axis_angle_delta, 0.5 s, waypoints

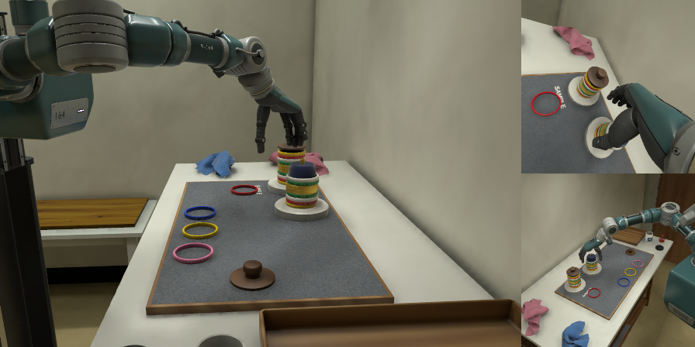R 583 92 158, 3 -1 -100, 56 83 1, 83, tips 15 -3 124, 21 96 125, 4 96 125, -12 96 122, -28 95 107. Camera 760 -872 361, -21 94 -27, 98 22 0

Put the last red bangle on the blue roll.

position: -8.0 5.6 -0.5; rotation: -0.01 0.00 1.00 31.5; gripper: 8.4; thumb: -0.1 0.0 0.0; index: 0.0 -0.1 0.0; middle: 0.0 0.0 0.0; ring: 0.0 0.0 0.0; little: 0.0 0.2 0.0
